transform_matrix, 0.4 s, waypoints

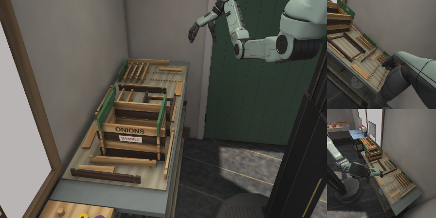R 324 -637 310, 0 0 -100, 100 0 0, 115, tips 19 -13 148, 27 125 149, 5 126 150, -16 126 145. Base. Camera 539 942 948, 1 -81 -58, -100 -1 -1
matrix: 0.000 1.000 -0.001 0.324 1.000 0.000 0.000 -0.637 0.000 -0.001 -1.000 0.310; gripper: 0.115; thumb: 0.019 -0.013 0.148; index: 0.027 0.125 0.149; middle: 0.005 0.126 0.150; ring: -0.016 0.126 0.145
base: 0.000 0.000 0.000

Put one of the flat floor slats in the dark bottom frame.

gripper: 0.104; index: 0.023 0.125 0.149; middle: 0.006 0.088 0.140; ring: -0.016 0.096 0.142
